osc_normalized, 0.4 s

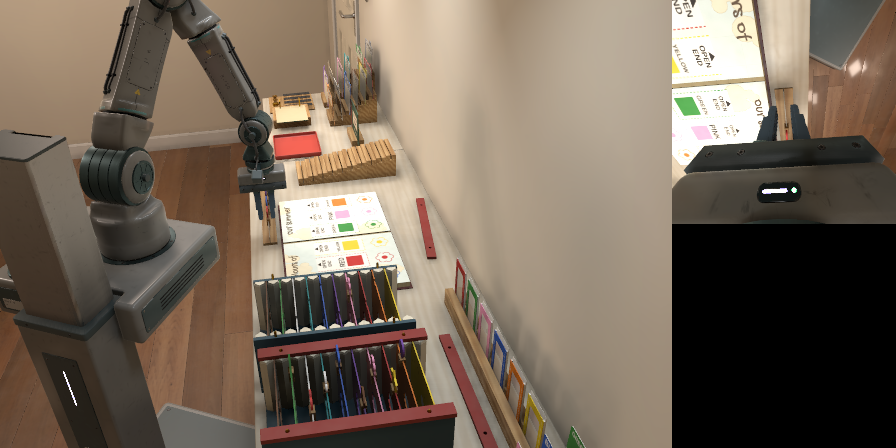R 356 -154 86, 0 0 -100, -47 88 0, 18. Base. Camera -811 -805 847, 79 32 -52, 34 -94 -5

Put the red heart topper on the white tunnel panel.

[0.044, 0.020, -0.008, 0.000, 0.000, 0.000, 0.67, 0.000, 0.000, 0.000]
